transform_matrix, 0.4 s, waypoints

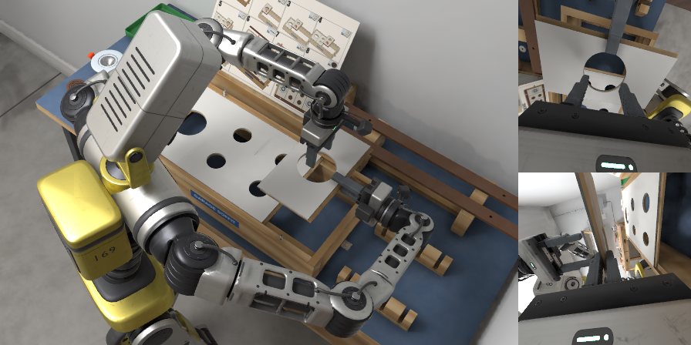R 461 -159 1085, -31 95 0, 0 0 -100, 9. L 443 -104 1140, 0 0 -100, -95 -32 0, 55. Base. Camera -160 -691 2208, 35 47 -81, 83 -56 3
right matrix: 0.950 -0.002 -0.314 0.461 0.314 0.000 0.950 -0.159 -0.002 -1.000 0.001 1.085; gripper: 0.009
left matrix: 0.317 -0.948 -0.002 0.443 -0.948 -0.317 0.001 -0.104 -0.002 0.001 -1.000 1.140; gripper: 0.055
base: 0.000 0.000 0.000

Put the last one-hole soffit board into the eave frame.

right matrix: 0.950 -0.003 -0.314 0.461 0.314 0.003 0.950 -0.160 -0.002 -1.000 0.004 1.085; gripper: 0.000
left matrix: 0.316 -0.949 0.005 0.444 -0.949 -0.316 -0.008 -0.106 0.009 -0.002 -1.000 1.099
